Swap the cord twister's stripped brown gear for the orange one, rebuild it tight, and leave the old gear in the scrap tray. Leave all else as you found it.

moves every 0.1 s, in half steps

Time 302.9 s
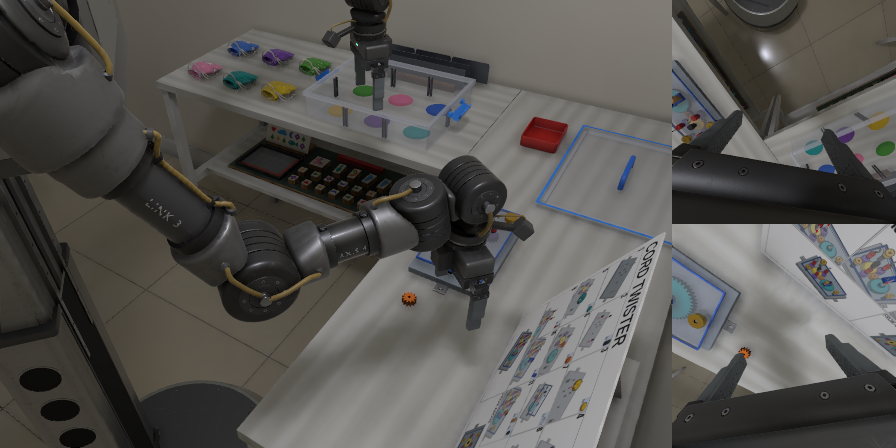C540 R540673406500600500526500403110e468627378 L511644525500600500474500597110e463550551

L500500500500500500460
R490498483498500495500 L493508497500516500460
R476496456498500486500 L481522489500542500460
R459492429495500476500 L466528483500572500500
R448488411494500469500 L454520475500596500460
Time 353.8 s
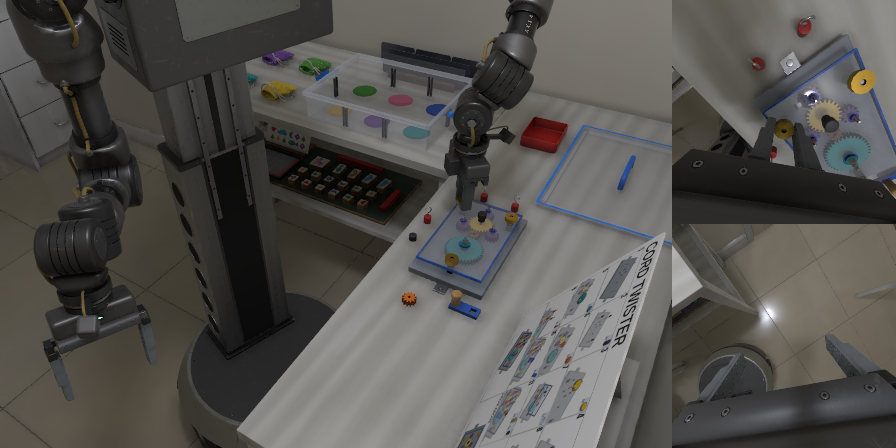C540 R409677375504597474419487442110e391649461 L559689486500600500526500404024e591588529

L500498500500366500500
L500498500500366500500
L500498500500366500500e498504504
L500498500500366500500
L500498500500366500500
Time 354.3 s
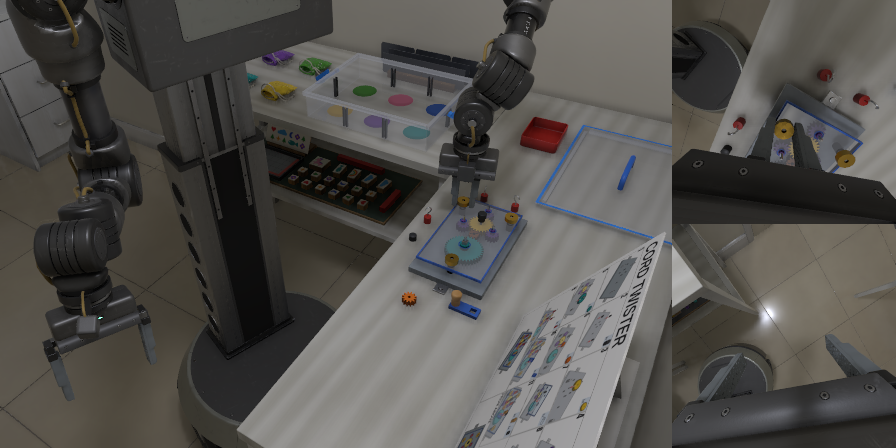C540 R409677375504597474419487442110e391649461 L559689486500600500598500482024e590590530

L500496500500366500500
L500496500500366500500
L500496500500364500500e498504504
L500496500500374500500
L500496500500416500500
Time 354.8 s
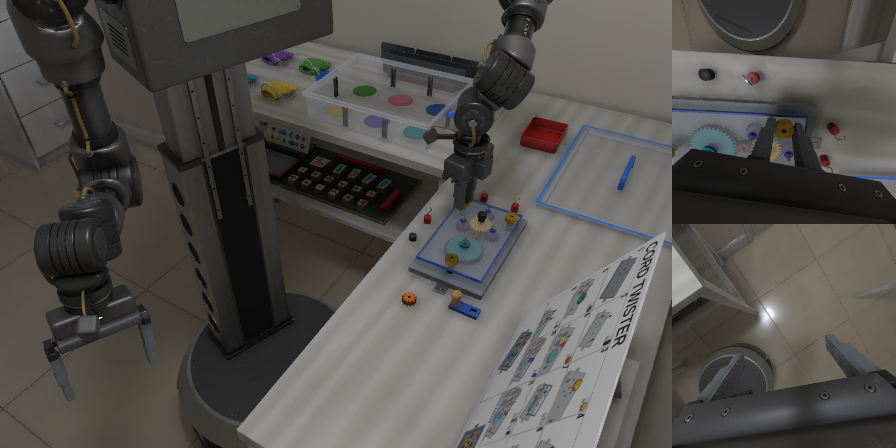C540 R409677375503597474419487442110e391649461 L559689486500600500562500578024e590593532

hold
L500496500500492500500
hold
hold
L500500500
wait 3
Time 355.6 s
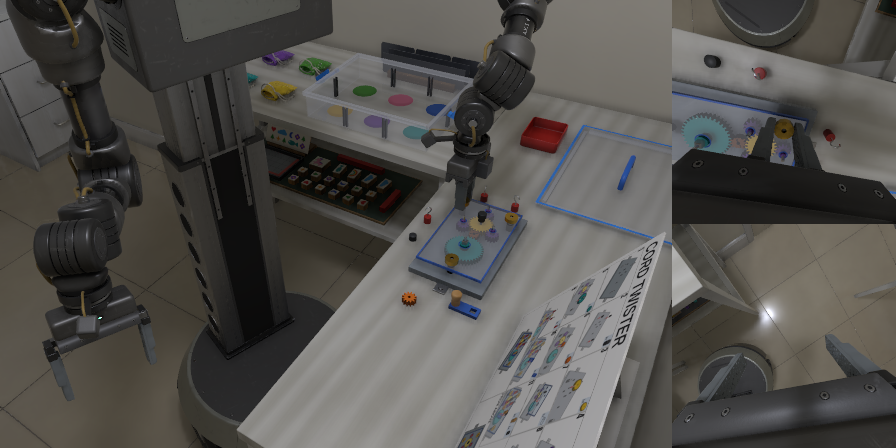C540 R409677375504597474419487442110e391649461 L559689486500600500556500583024e589593532

L500498500500550500513
L500498500500600500500
L500498500500630500500
L500498500500634500500e506488492
L500500500500634500500
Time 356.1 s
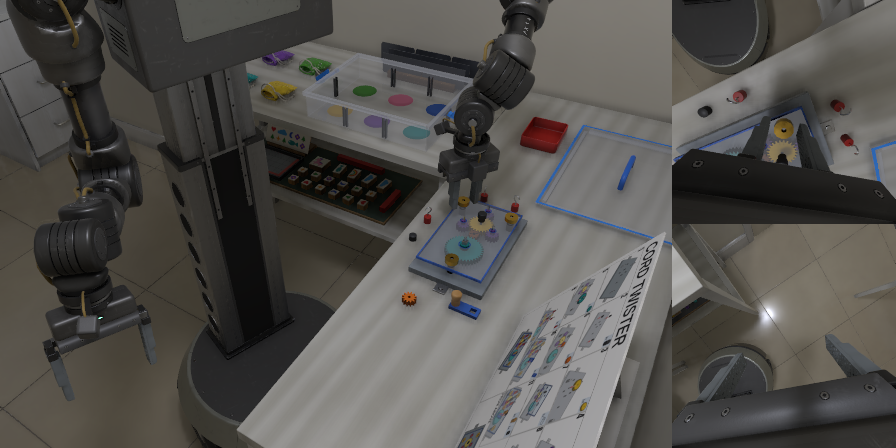C540 R409677375504597474419487442110e391649461 L559688486500600500597500522037e590592531

L500498500500632500500
L498500499500634500500
L500500500500636500500e504488491
L500500500500634500500
L500500500500634500500
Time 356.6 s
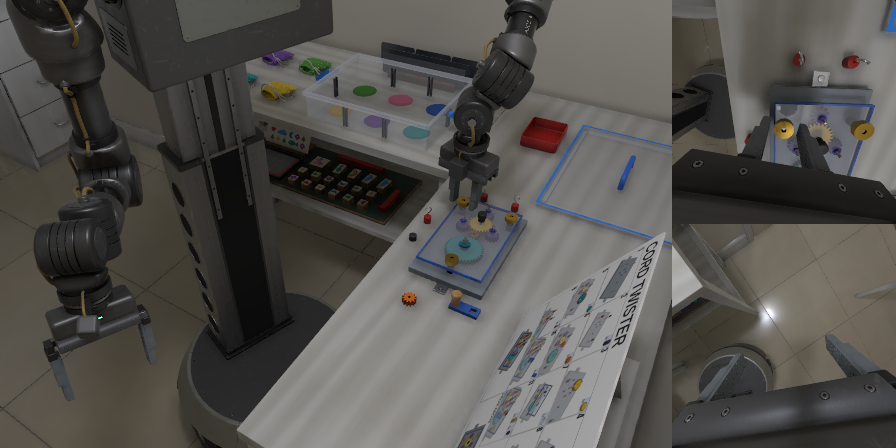C540 R409677375503597474419487442110e391649461 L559688486500600500563500422037e591589530

L500500500500634500500
L500500500500634500500
L500500500500634500500e505488489
L500500500500636500500
L500498500500632500500
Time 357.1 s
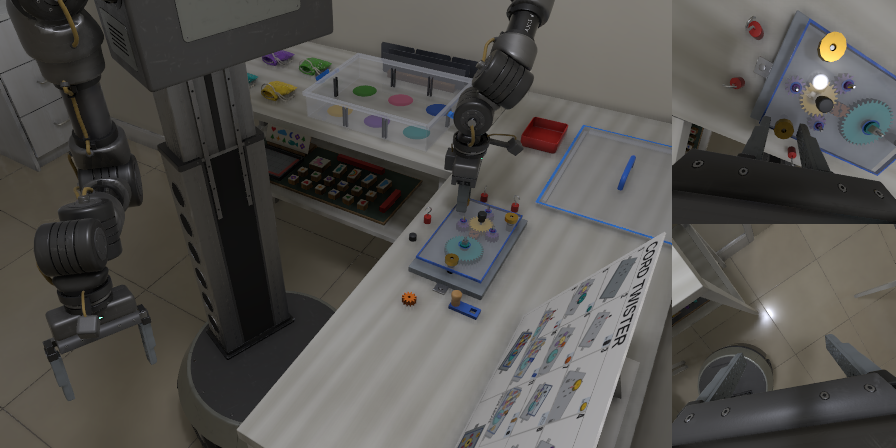C540 R409677376504597474419487442110e391649462 L559688486500600500457500410037e592587528

L500498500500632500500
L499500502500634500500e504488491
L500500500500636500500
L500500500500636500500
L500500500500634500500
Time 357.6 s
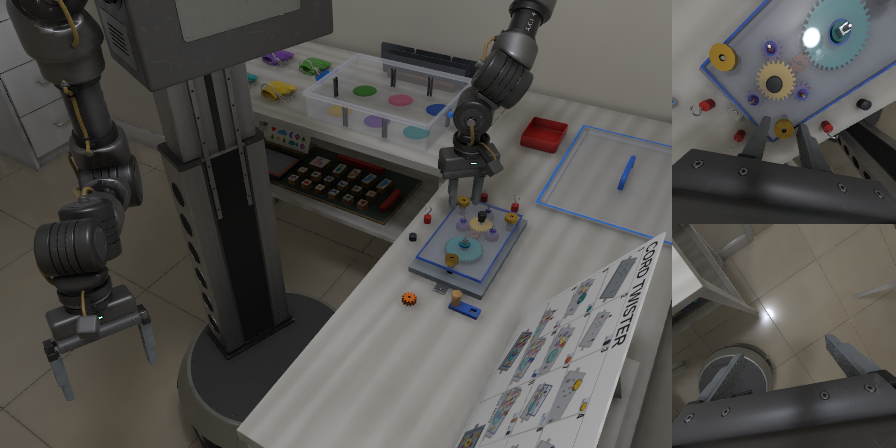C540 R409677375503597474419487442110e391649461 L559688486500600500400500500037e592585526

L500500500500632500500e505488489
L500500500500634500500
L498500499500634500500
L498500499500632500500
L500500500500634500500e502488486
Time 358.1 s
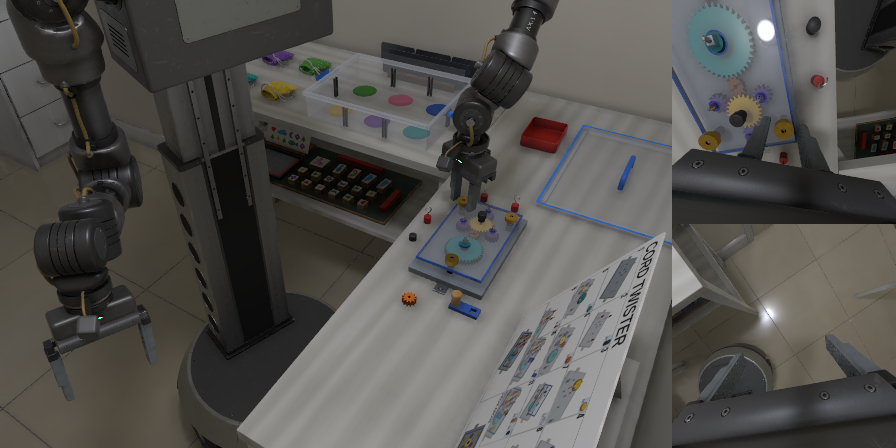C540 R409677375504597474419487442110e391650461 L558688486500600500456500590037e593583523

L502500501502626501463
L500500500502584501500
L500500500500538500500
hold
L500500500500492500500
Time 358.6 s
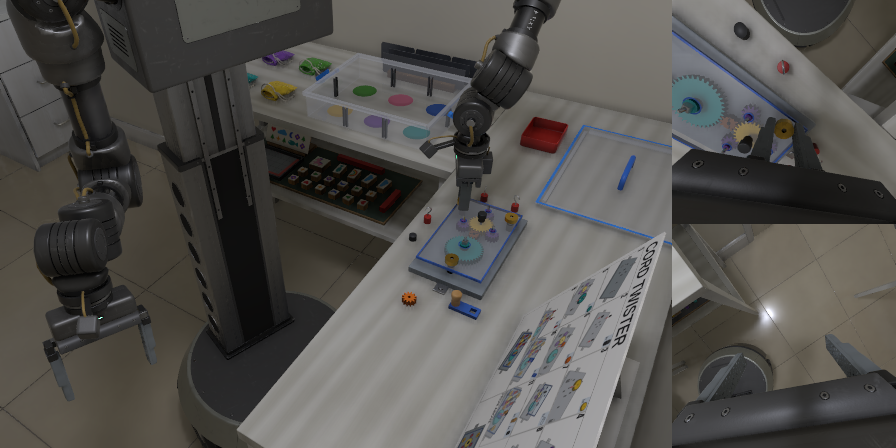C540 R409677375503597474419487442110e391649461 L559689486500600500515500599025e594581521

L500500500500450500500
L500498500500402500500
L500498500500372500500
L500498500500368500500e498508510
L500498500500366500500
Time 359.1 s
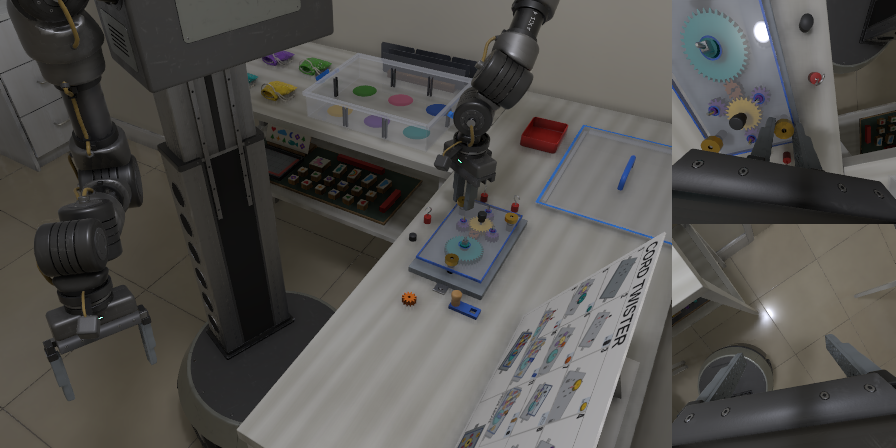C540 R409677375503597474419487442110e391649461 L559688486500600500443500582025e593583523

L500498500500366500500
L500498500500366500500
L500498500500366500500e497506507
L500498500500366500500
L500498500500364500500
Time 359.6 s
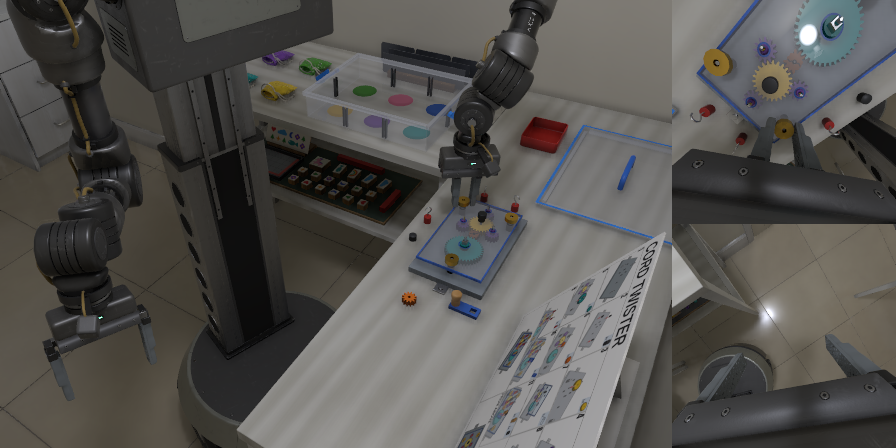C540 R409677375503597474419487442110e391649461 L559688486500600500401500485025e592585526

L500498500500366500500
L500498500500366500500
L500498500500364500500e498504504
L500498500500366500500
L500498500500366500500
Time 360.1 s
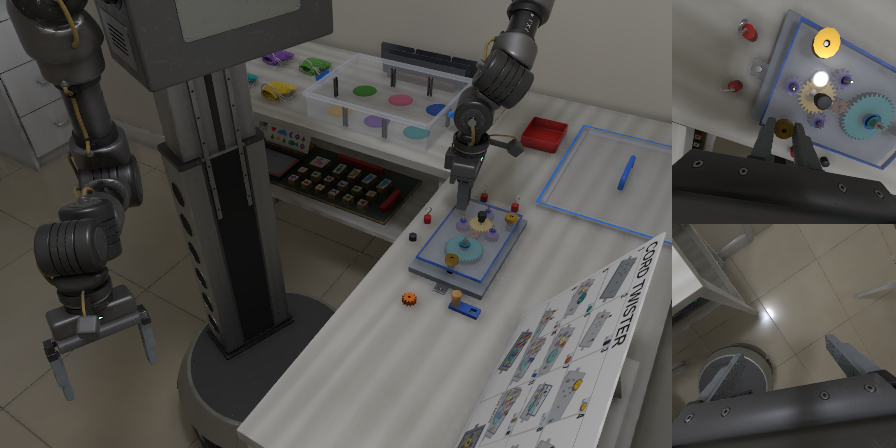C540 R409677375504597474419487442110e391649461 L559688486500600500471500404025e592587528

L500498500500366500500
L500498500500368500500
L500498500500366500500
L500498500500366500500e497506501
L500498500500366500500
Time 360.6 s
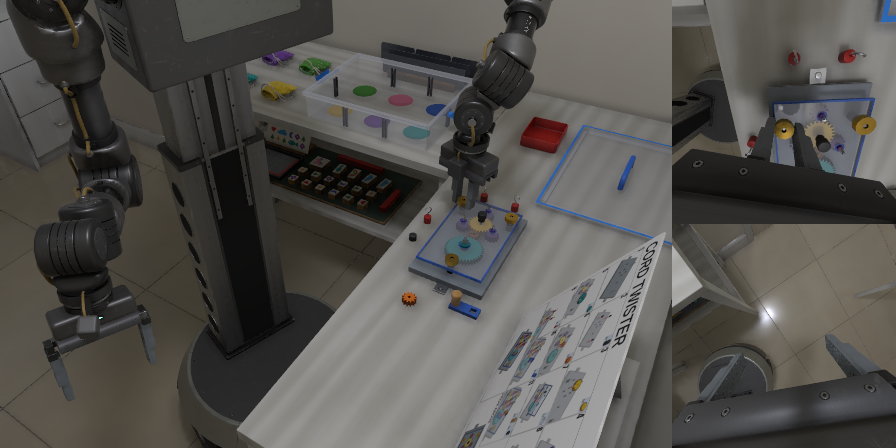C540 R409677375503597474419487442110e391649461 L559688486500600500574500432025e591590530

L500498500500366500500
L500498500500366500500
L500498500500366500500
L500498500500366500500e498504504
L500498500500368500500
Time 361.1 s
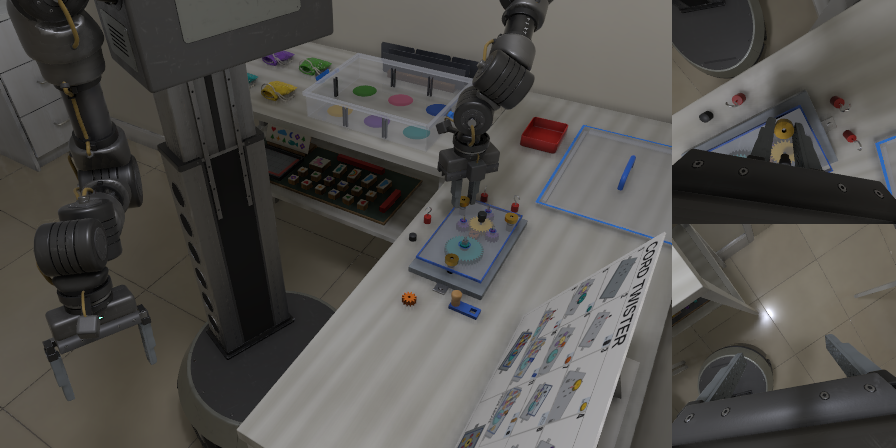C540 R409677375503597474419487442110e391650461 L559688486500600500593500537025e590592532

L500498500500374500500
L500498500500414500500
L500498500500462500500
hold
hold
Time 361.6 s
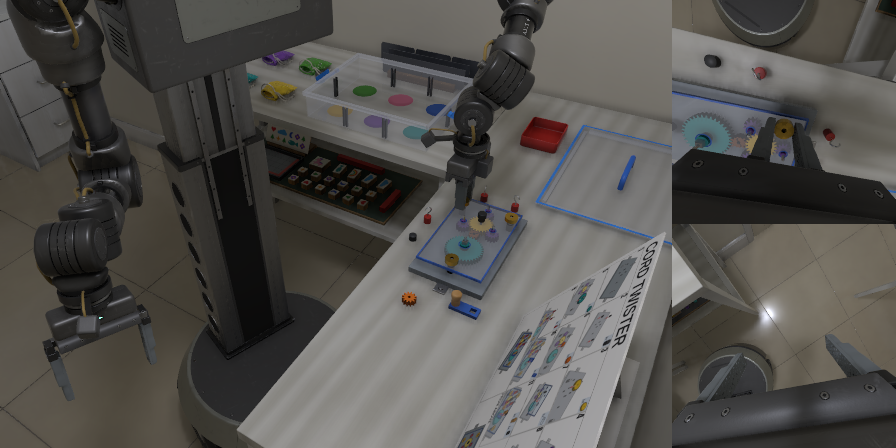C540 R409677375504597474419487442110e391650461 L559688486500600500556500583025e589593532

L500498500500550500512
L500498500500600500500e505488494
L500498500500630500500
L498498499500632500500
L498500499500634500500
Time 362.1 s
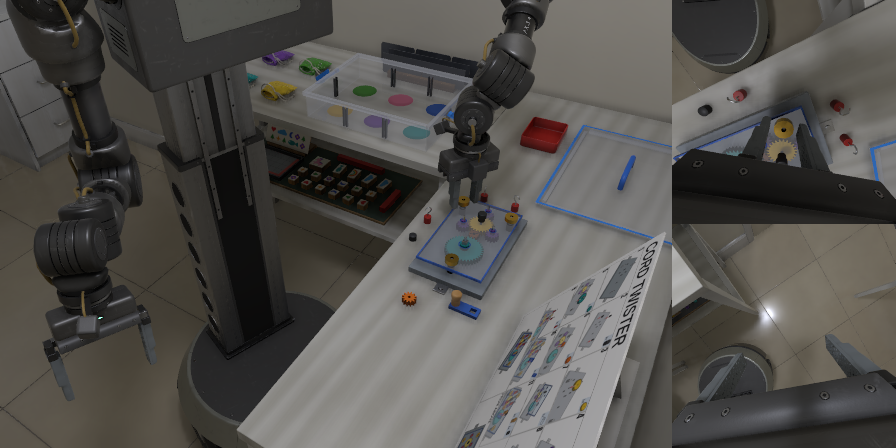C540 R409677375504597474419487442110e391649461 L559688486500600500597500524037e590591531

L500500500500636500500
L500500500500634500500e505488489
L500500500500634500500
L500500500500634500500
L500500500500636500500
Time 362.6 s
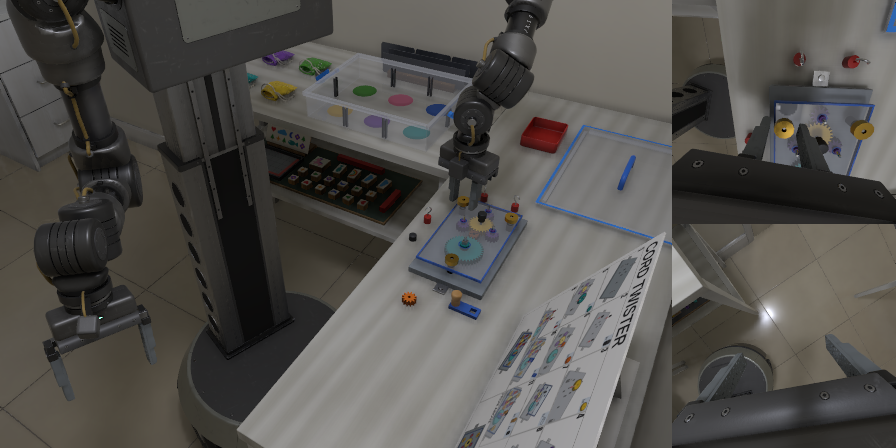C540 R409677375504597474419487442110e391649461 L559688486500600500563500422037e591589530

L500500500501634498500
L500500500501632498500e505488489
L500500500500634500500
L500500500500634500500
L499500502500634500500
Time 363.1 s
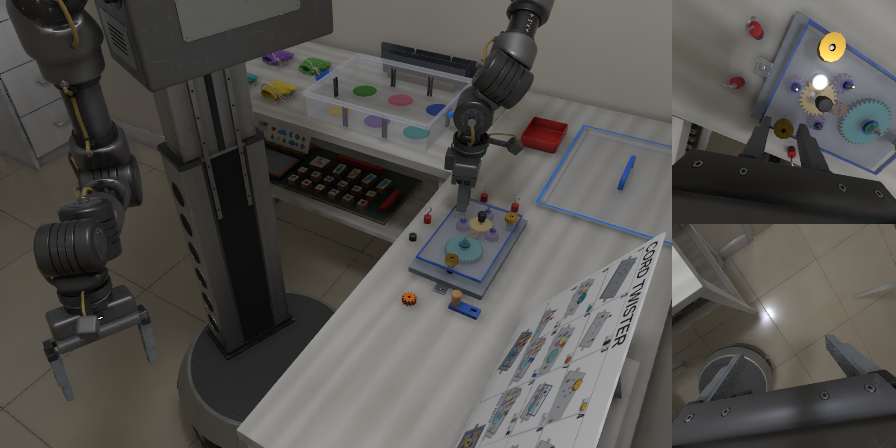C540 R409677375503597474419487442110e391649461 L559688486500600500467500405037e592587528

L500498500500632500500e505488489
L500500500500634500500
L500500500500634500500
L500500500500634500500
L500500500500632500500e503488488
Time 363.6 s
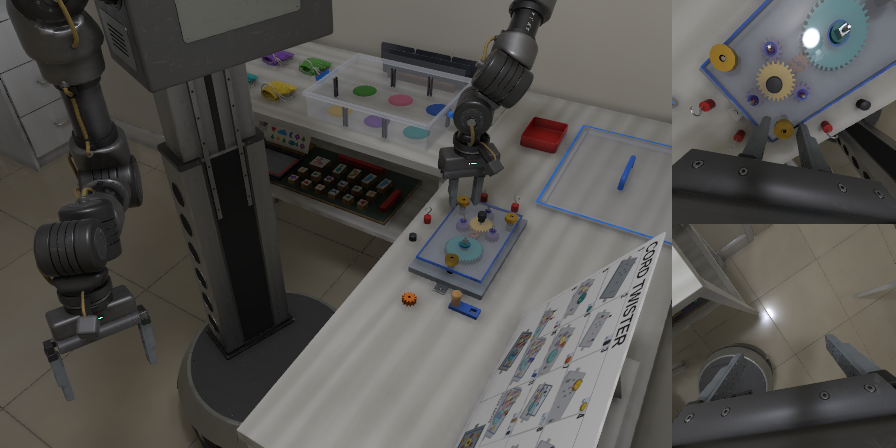C540 R409677375504597474419487442110e391649461 L559688486500600500400500500037e592585526

L500500500500632500500
L500498500500634500500
L500500500500634500500
L500500500500634500500e504488486
L500500500500634500500
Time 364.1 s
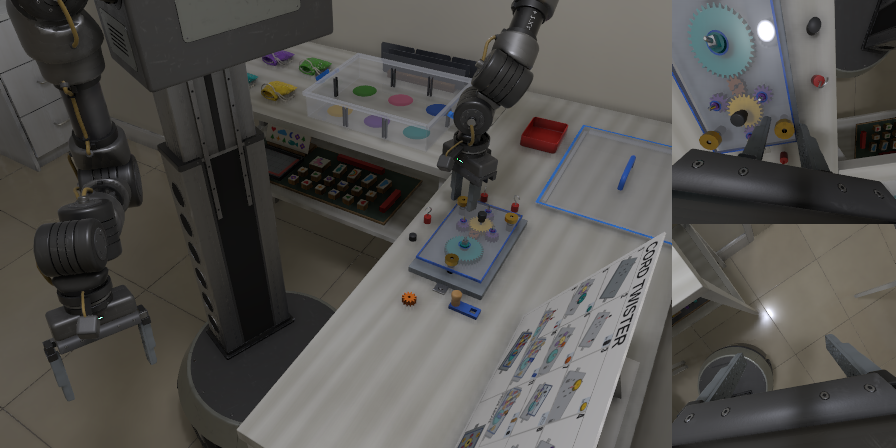C540 R409677375504597474419487442110e391649461 L559688486500600500456500590037e593582523

L500500500500624500463
L500500500500584500500
hold
L500498500500508500500
hold
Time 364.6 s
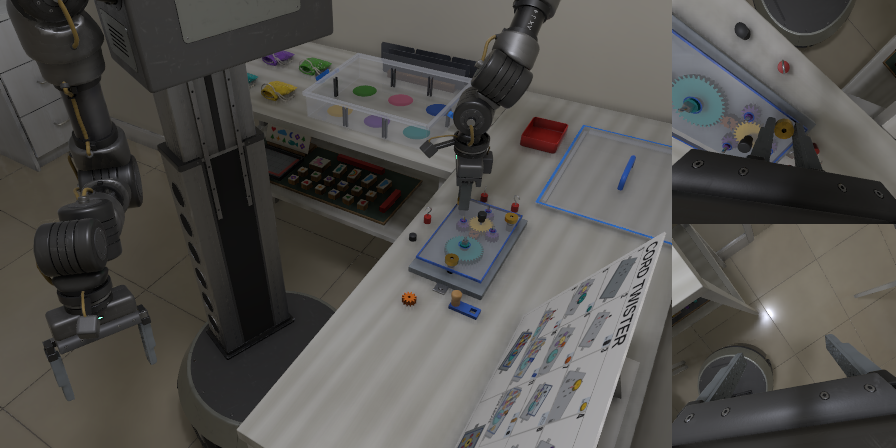C540 R409677375503597474419487442110e391650461 L559688486500600500514500599025e594581522

hold
L500498500500492500500
L500498500500450500500
L500498500500404500500
L500498500500374500500e497508507
L500498500500368500500
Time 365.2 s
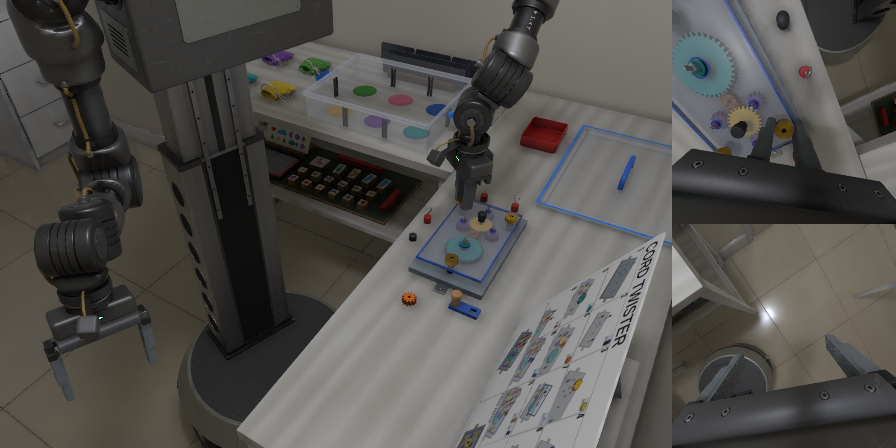C540 R409677375503597474419487442110e391650461 L559688486500600500463500593025e593582523

L498498499500366500500
L498498499500364500500
L500498500500366500500e497508507
L500498500500366500500
L500498500500366500500
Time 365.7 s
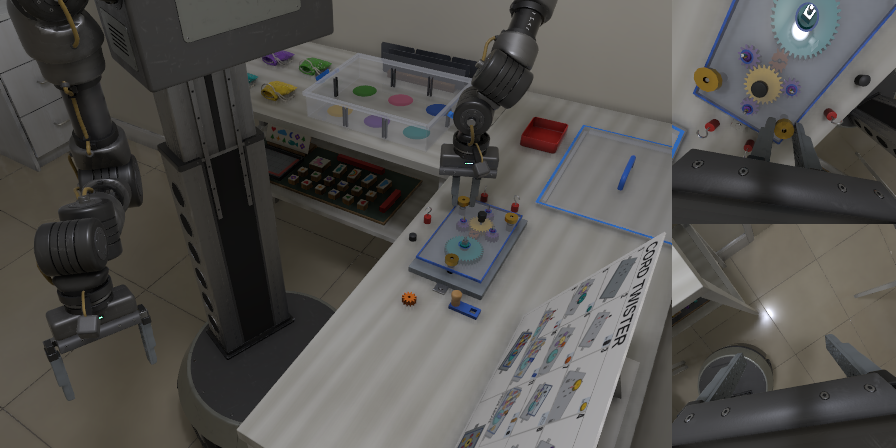C540 R409677375503597474419487442110e391649461 L559688486500600500400500507025e593585526

L500498500500366500500
L500498500500366500500e498506505
L500498500500366500500
L500498500500366500500
L500498500500364500500
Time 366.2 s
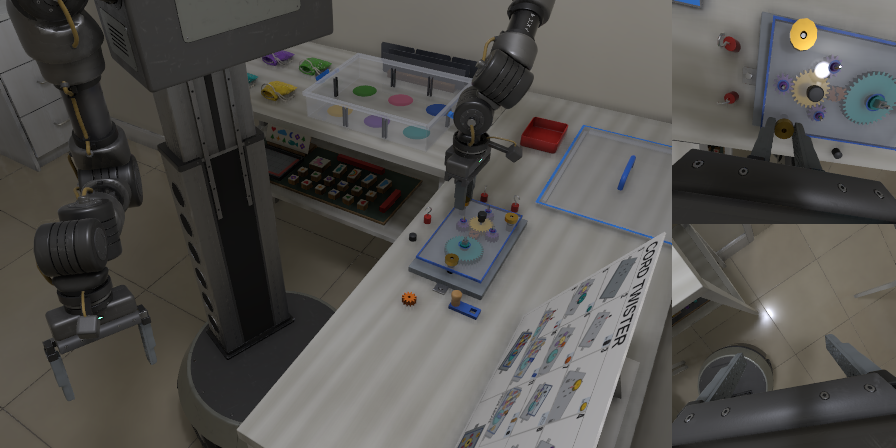C540 R409677375503597474419487442110e391649461 L559688486500600500450500413025e592587528

L500498500500366500500e498506505
L500498500500366500500
L500498500500366500500
L500498500500366500500
L500498500500366500500e498506505
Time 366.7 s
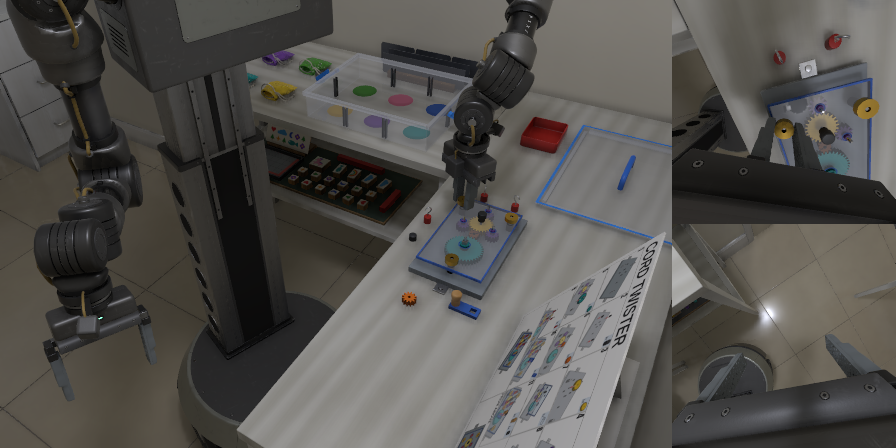C540 R409677375503597474419487442110e391649461 L559688486500600500557500418025e591590530

L500498500500368500500
L500498500500366500500
L500496500500366500500
L500496500500366500500e498504505
L500496500500366500500
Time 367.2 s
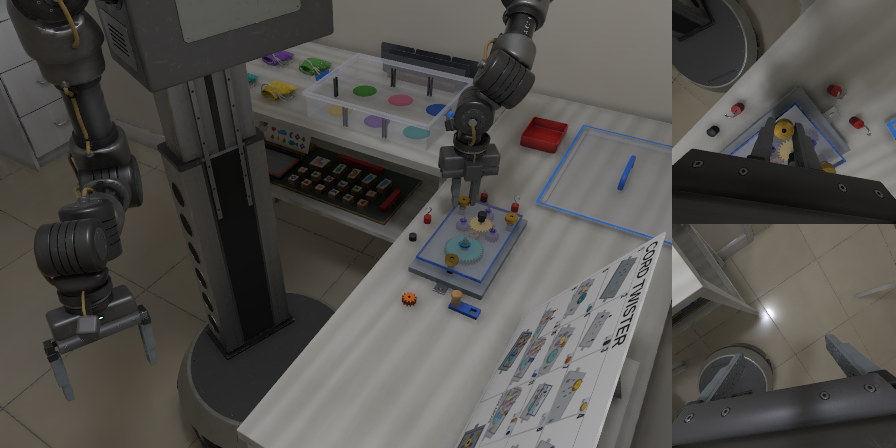C540 R409677375503597474419487442110e391649461 L559688486500600500599500516025e590592532

L500496500500366500500
L500496500500374500500
L500496500500416500500
L500496500500462500500
hold
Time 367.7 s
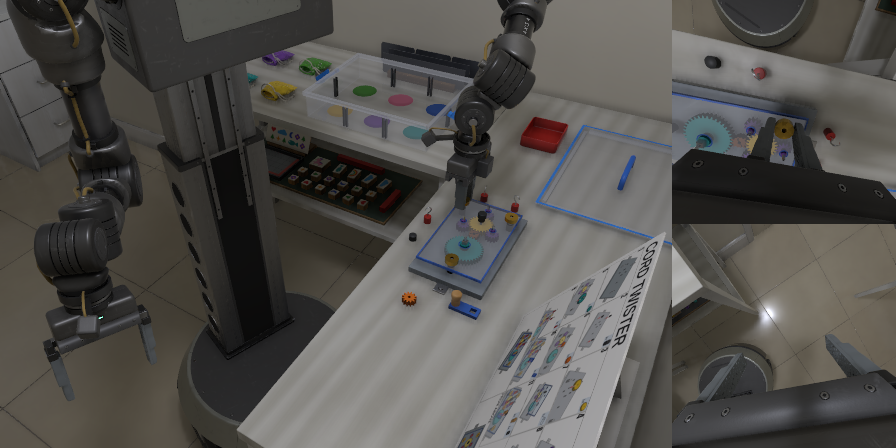C540 R409677375503597474419487442110e391649461 L559688486500600500556500583025e589593533

hold
hold
L500496500500550500512e504492491
L500496500500600500500
L498498499500632500500
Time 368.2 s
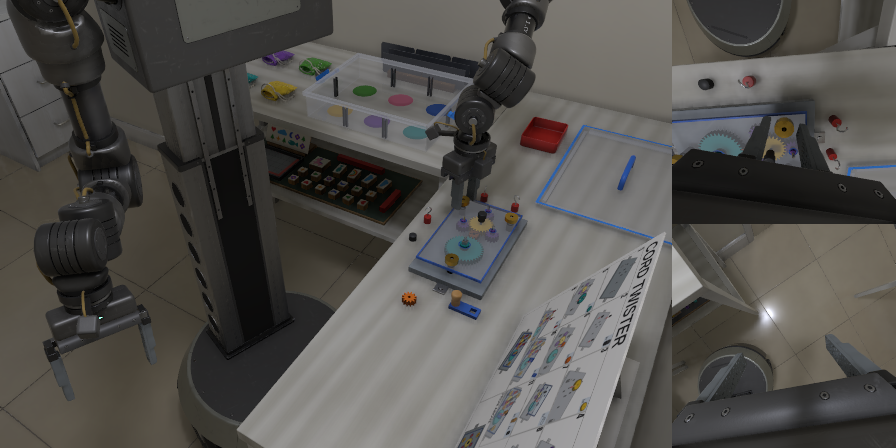C540 R409677375504597474419487442110e391650461 L559688486500600500584500554037e590592532

L499502502500634500500
L499502502500634500500e503490488
L500500500501634498500
L500500500500634500500
L500500500500634500500
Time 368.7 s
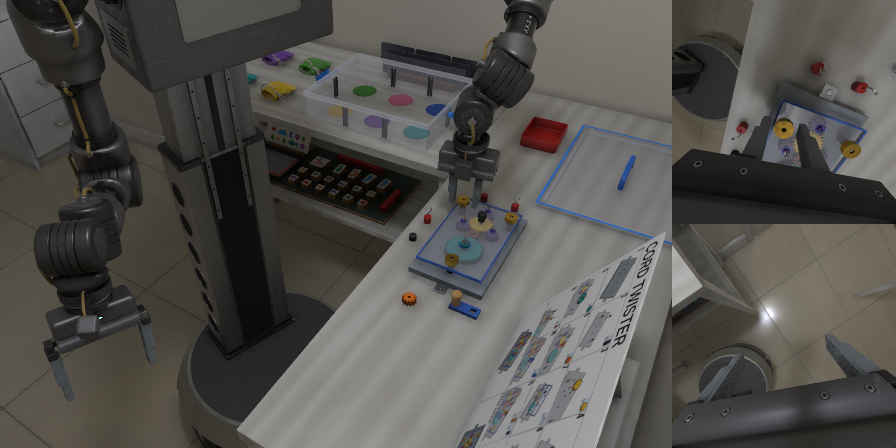C540 R409677375504597474419487442110e391649461 L559688486500600500585500447037e591590530

L500500500500634500500
L500500500500634500500e505488489
L500500500500634500500
L500500500500634500500
L498500499500634500500
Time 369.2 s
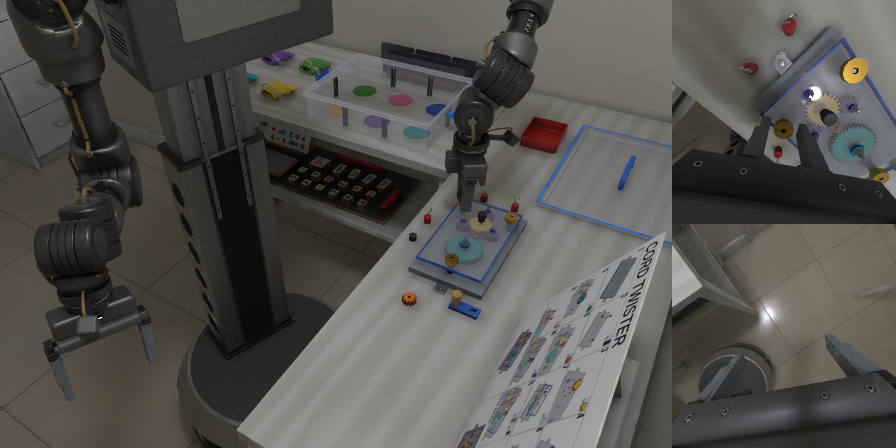C540 R409677375504597474419487442110e391649461 L559688486500600500490500401037e591588529

L498500499500634500500e505488489
L500500500500634500500
L500500500500634500500
L500500500500634500500
L500498500500628500463
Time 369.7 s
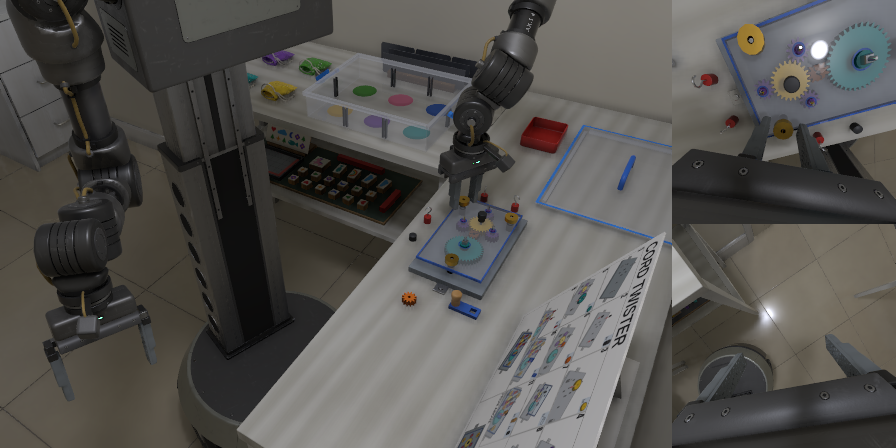C540 R409677375503597474419487442110e391649461 L559688486500600500406500466037e592586526

L499500502500584500500
L499500502
hold
hold
L500500500500500500500
L500500500499492502500
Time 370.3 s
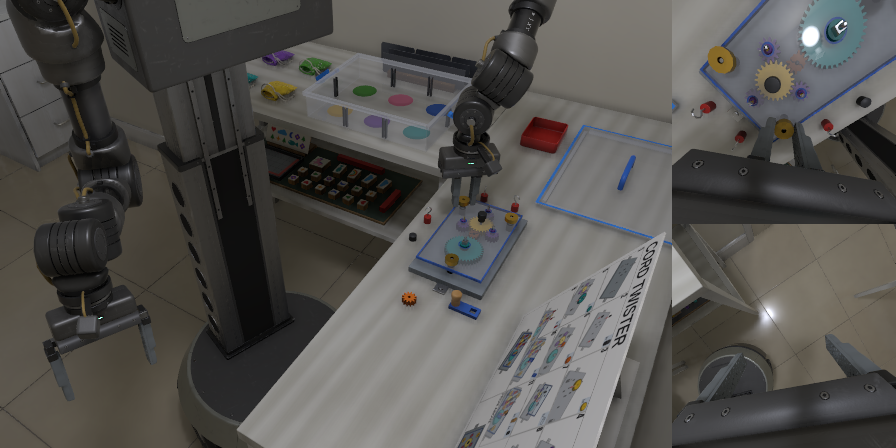C540 R409677375504597474419487442110e391649461 L559688486500600500400500492025e592585526

L500500500499450502500e500498500
L500498500500404500500
L500498500500374500500
L500498500500366500500
L500498500500368500500
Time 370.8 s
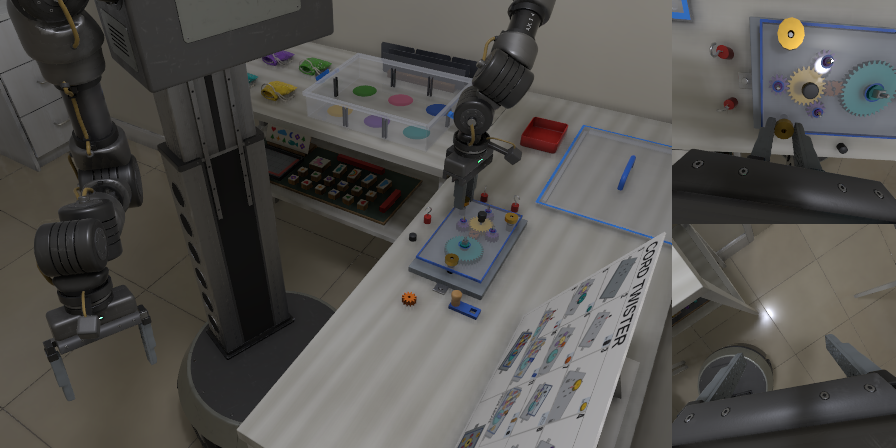C540 R409677375503597474419487442110e391649461 L559688486500600500441500419025e592587527

L500498500500364500500e497508507
L500496500500366500500
L498496499500366500500
L498496499500368500500e498504505
L498496499500366500500
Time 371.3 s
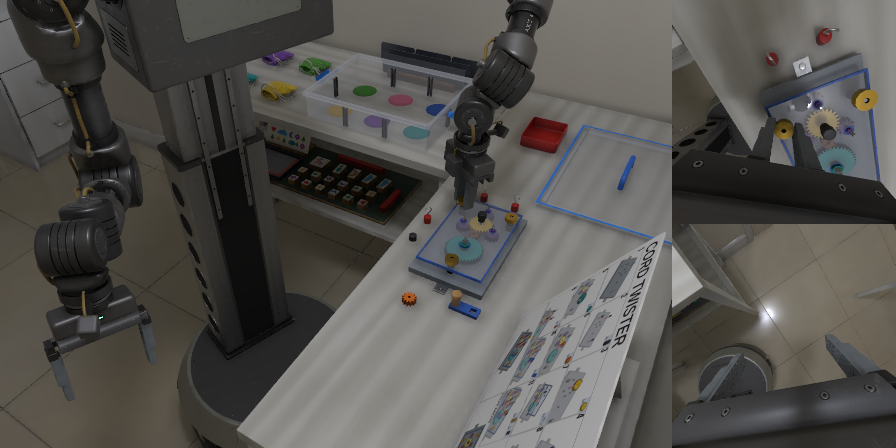C540 R409677375503597474419487442110e391649461 L559688486500600500547500412025e591589529

L498496499500366500500
L498496499500368500500
L498494499500366500500e498504504
L500494500500366500500
L500498500500366500500
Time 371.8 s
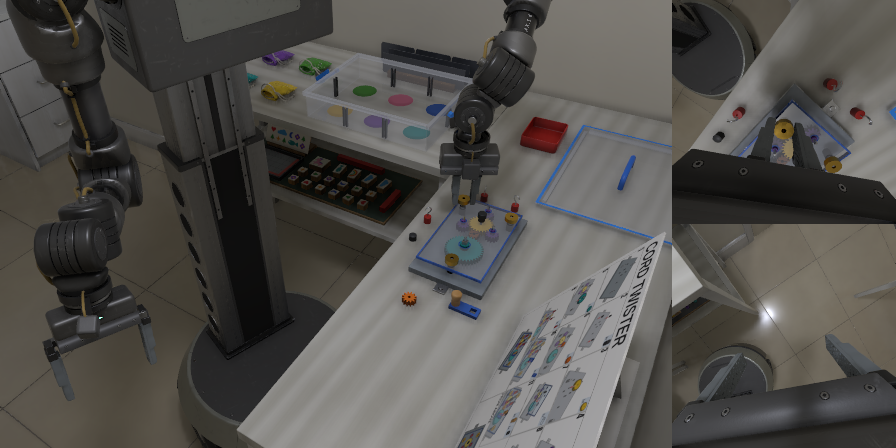C540 R409677375504597474419487442110e391649461 L559687486500600500600500504025e591590531

L500500500500364500500
L500500500500366500500
L500500500500376500500e498504504
L500498500500416500500
L500498500500462500500
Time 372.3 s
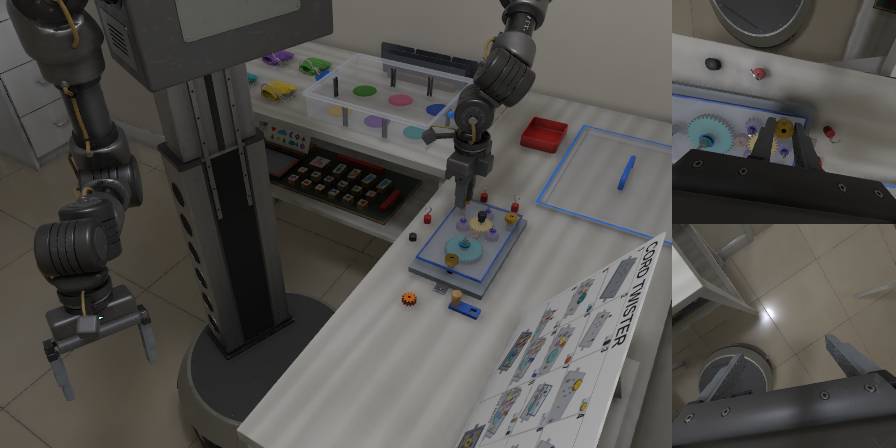C540 R409677375504597474419487442110e391649461 L559687486500600500557500582025e590592532

hold
hold
L500484504500516500500
L500470511500536500500
L501472518500568500500
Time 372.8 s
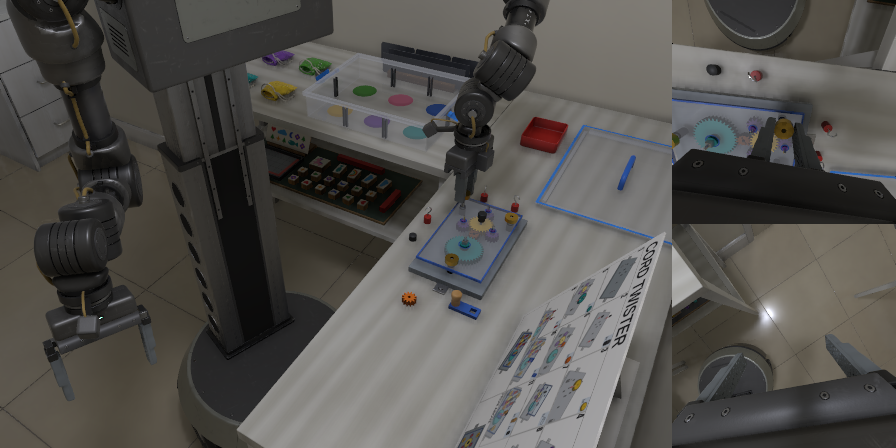C540 R409677375503597474419487442110e391649461 L559684487500600500568500573025e590590533

L502486525500592500500
L502498529500608500500
L503502532500612500500
L503504532500614500500e502484525
L503506532500614500500
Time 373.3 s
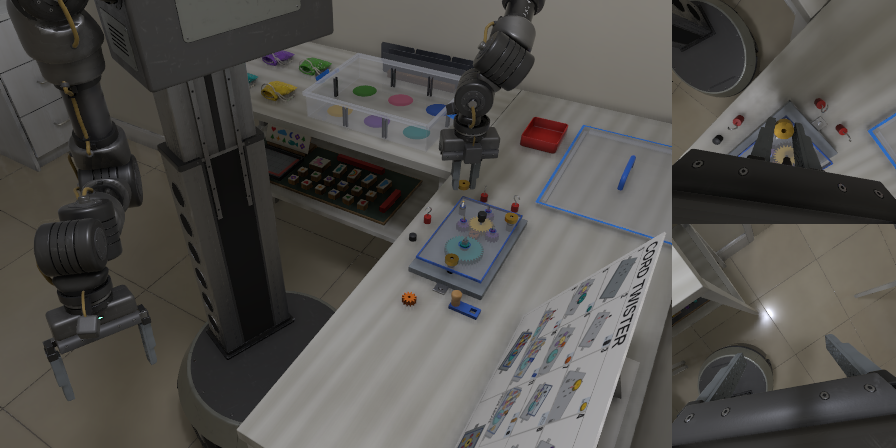C540 R409677375503597474419487442110e391649461 L560683494500600500600500492025e591587539

L501508531500614500500
L501510531500614500500
L503512532500614500500
L503514532501614498500
L503516532498616499500
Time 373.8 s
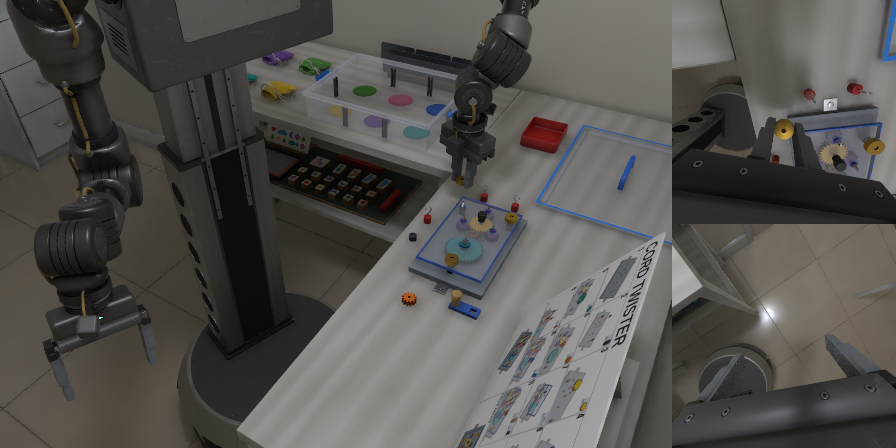C540 R409677375503597474419487442110e391649461 L560686502500600500551500414025e590586546

L501520531500616500500e497494523
L504526530500612500500e497494516
L503532528500606500500
L503540523500586500500
L501546518500564500500
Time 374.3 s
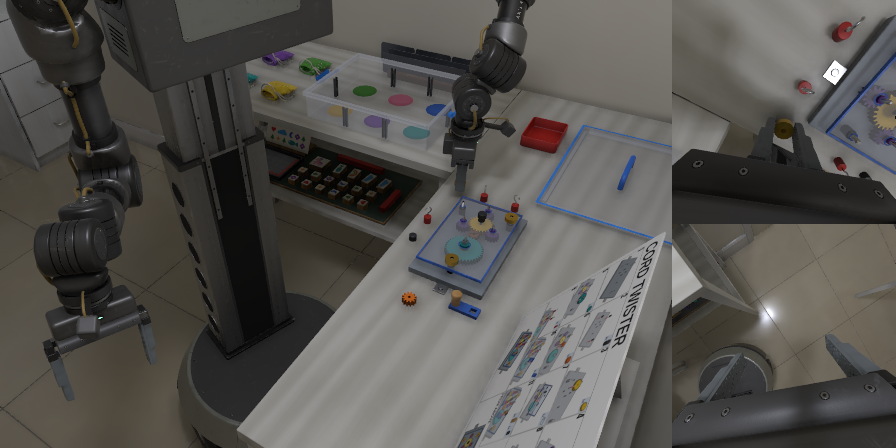C540 R409677375504597474419487442110e391649461 L561694509500600500470500405025e589586550

L500536511498536499500
L501518503498516499500
L500504500
hold
hold
L498500499500500500512
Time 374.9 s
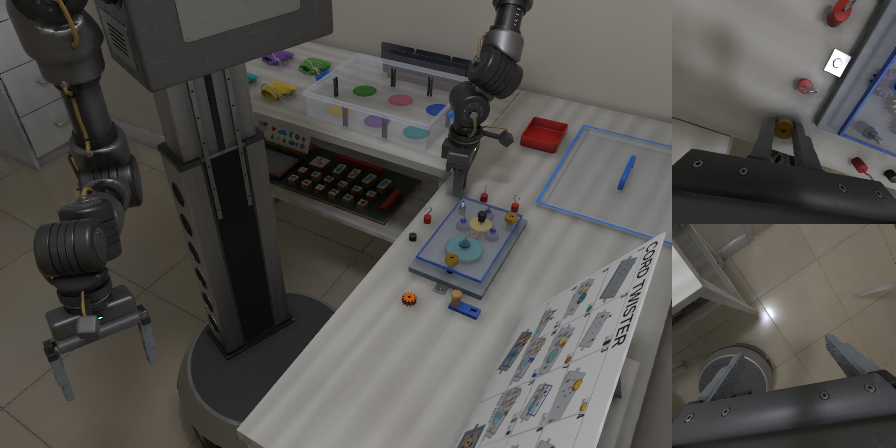C540 R409677375504597474419487442110e391649461 L561698510500600500459500409025e589588551

hold
hold
L500500500
L501484498500502500500
L502456495500508500500
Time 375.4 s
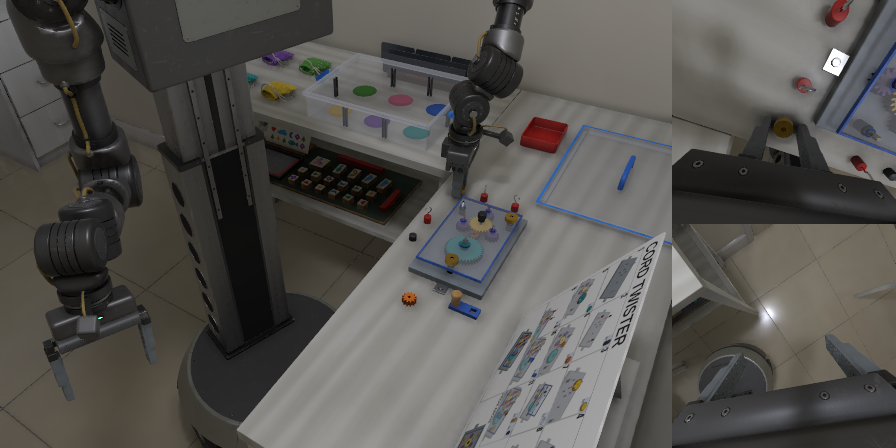C540 R409677375503597474419487442110e391649461 L561697509500600500459500409037e589587551

L510436483500534500500
L521436463502570501500
L528452447502600501500
L532466438500614500500e518482451
L534478438500618500500
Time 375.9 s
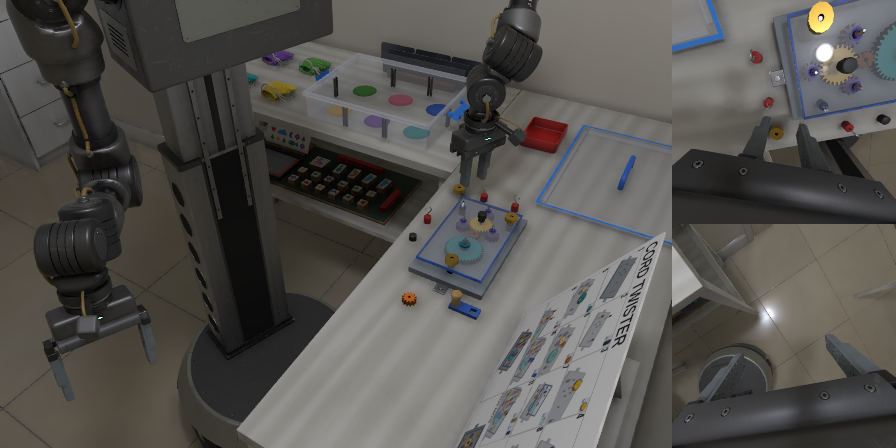C540 R409677375503597474419487442110e391649461 L567684499500600499410500456037e592581546

L533484440500618500500
L531488440500618500500
L531492440500618500500
L531496440500616500500
L534500438500618500500e505492439
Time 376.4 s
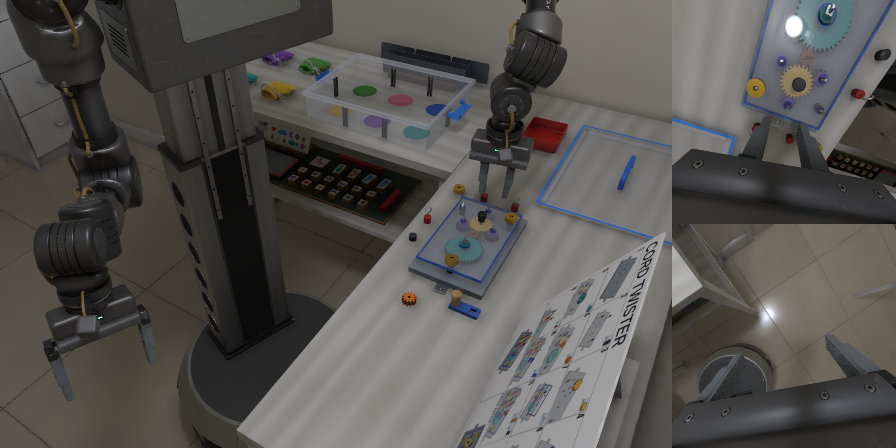C540 R409677375503597474419487442110e391650461 L574682484499600500414500551037e594580534

L532504438500618500500e504490436
L531508441500614500500
L526520452500596500500
L517536466498566499500
L509538484498534499500
